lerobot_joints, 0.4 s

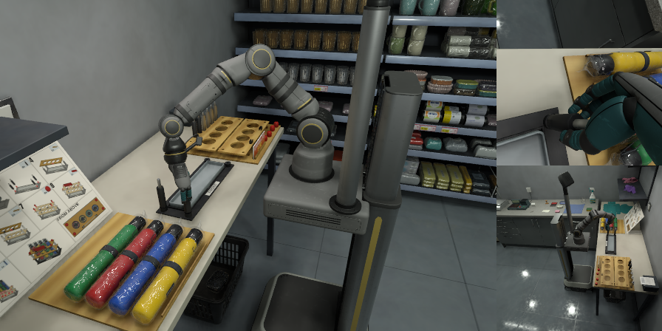R joints 2 38 42 96 -9 55 -85, 403 241 940, 19 -29 -94, -53 77 -35, 18, tips 11 22 104, 18 53 105, 3 53 104. Torso joints 580. Base. Camera -43 964 1524, 28 -82 -51, -95 -31 -2
{"j1.pos": 2.3, "j2.pos": 37.9, "j3.pos": 42.5, "j4.pos": 95.6, "j5.pos": -9.5, "j6.pos": 55.3, "j7.pos": -85.4, "grip.pos": 23, "thumb_x.pos": 11.4, "thumb_y.pos": 22.3, "thumb_z.pos": 104.1, "index_x.pos": 18.3, "index_y.pos": 53.5, "index_z.pos": 105.0, "middle_x.pos": 3.1, "middle_y.pos": 52.8, "middle_z.pos": 104.0, "t1.pos": 579.8, "forward.pos": 0.0, "left.pos": 0.0, "turn_left.pos": 0.0}

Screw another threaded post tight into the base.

{"j1.pos": -9.6, "j2.pos": 25.6, "j3.pos": 25.2, "j4.pos": 106.7, "j5.pos": -4.0, "j6.pos": 35.0, "j7.pos": -26.9, "grip.pos": 4, "thumb_x.pos": 16.3, "thumb_y.pos": 45.4, "thumb_z.pos": 96.2, "index_x.pos": 17.3, "index_y.pos": 39.0, "index_z.pos": 100.0, "middle_x.pos": 4.1, "middle_y.pos": 48.9, "middle_z.pos": 103.0, "t1.pos": 579.8, "forward.pos": 0.0, "left.pos": 0.0, "turn_left.pos": 0.0}
